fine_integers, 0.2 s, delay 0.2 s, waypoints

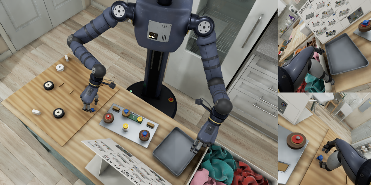R 513 -272 57, 0 0 -100, 94 -35 0, 37, tips 15 21 124, 24 73 125, 6 72 125, -10 40 64, -21 39 58. L 599 310 118, 0 0 -100, -94 33 0, 96, tips 15 12 123, 24 -105 124, 6 -106 125, -10 -40 66, -21 -39 60. Base. Camera 1061 75 1075, -57 -9 -82, -23 97 5
51346,-27200,5711,-25825,-17870,-8,3670,1480,2085,12406,2398,7275,12502,627,7234,12482,-975,4003,6385,-2122,3911,5773,59916,30981,11849,18192,-25569,-14,9600,1516,1231,12299,2390,-10540,12434,598,-10621,12530,-993,-4040,6637,-2141,-3939,6000,0,0,0

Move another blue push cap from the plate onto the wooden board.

50870,-21369,10575,-24153,-20088,4,3678,1497,2050,12421,2396,7329,12518,631,7240,12479,-976,4002,6586,-2125,3909,5931,59948,30937,11852,18278,-25556,-21,9600,1512,1200,12309,2257,-10569,12422,551,-10622,12529,-994,-4055,6656,-2158,-3893,5923,-32,0,0
